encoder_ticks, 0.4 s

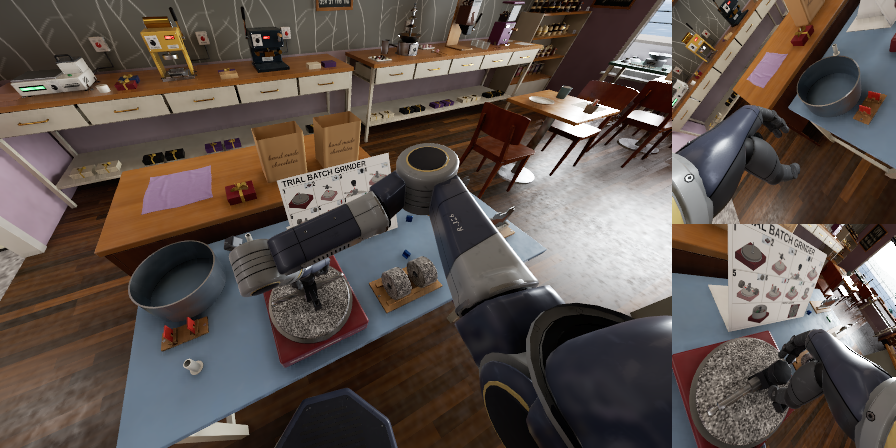R joints 0 93 -102 100 68 -108 141, 405 -7 198, 0 -1 -100, 74 -67 1, 47, tips 16 16 124, 23 78 126, 6 77 125, -10 41 59, -22 40 54. L joints 95 76 -57 68 90 -90 -45, 372 601 285, -2 -1 -100, -97 25 2, 52, tips 15 -14 125, 24 -80 125, 6 -80 125, -10 -40 66, -22 -39 60. Torso joints 631. Base. Camera 111 -14 692, 67 -15 -73, -21 -98 0
2043,3102,888,3185,2819,823,3654,47,16,16,124,23,78,126,6,77,125,-10,41,59,-22,40,54,3126,2909,1402,2825,3072,1029,1536,52,15,-14,125,24,-80,125,6,-80,125,-10,-40,66,-22,-39,60,631,0,0,2048

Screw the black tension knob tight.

2094,3162,843,3276,2771,954,3522,47,16,15,124,24,77,126,7,78,125,-10,41,65,-22,40,58,3127,2910,1402,2828,3072,1028,1538,52,15,-14,125,24,-80,125,6,-81,125,-11,-40,66,-21,-38,60,630,0,0,2048
